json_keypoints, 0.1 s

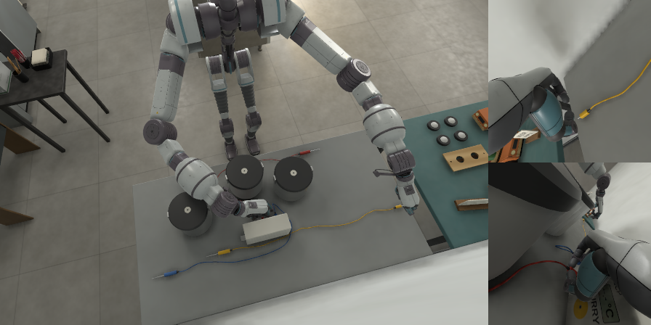R 859 -57 37, 24 16 -96, 4 98 18, 0, tips 24 45 133, 27 72 135, 9 56 78. L 967 579 69, 5 32 -94, -100 -1 -6, 11, tips 24 -36 133, 26 -81 135, 9 -54 93. Base. Camera 1167 -157 1305, -43 6 -90, 24 97 -5
{"right": {"points": [829.5, -76.4, 151.4, 858.5, -66.6, 35.0, 859.2, -47.0, 38.5], "thumb": [23.7, 44.6, 133.3], "index": [26.9, 72.0, 135.3], "middle": [8.6, 55.7, 78.0]}, "left": {"points": [960.9, 540.4, 182.0, 952.0, 579.0, 67.7, 982.9, 579.2, 69.5], "thumb": [23.9, -36.1, 132.9], "index": [25.9, -80.7, 134.9], "middle": [8.8, -54.3, 93.0]}, "base": [0.0, 0.0, 0.000]}

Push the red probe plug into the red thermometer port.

{"right": {"points": [835.0, -76.7, 151.4, 864.0, -67.2, 35.0, 864.8, -47.5, 38.5], "thumb": [24.6, 49.8, 131.2], "index": [27.9, 66.1, 132.3], "middle": [8.6, 55.7, 78.4]}, "left": {"points": [960.8, 540.3, 182.1, 951.9, 578.8, 67.7, 982.9, 579.1, 69.6], "thumb": [24.5, -35.7, 133.0], "index": [25.9, -80.9, 134.9], "middle": [8.9, -54.4, 92.3]}, "base": [-0.1, 0.0, 0.000]}
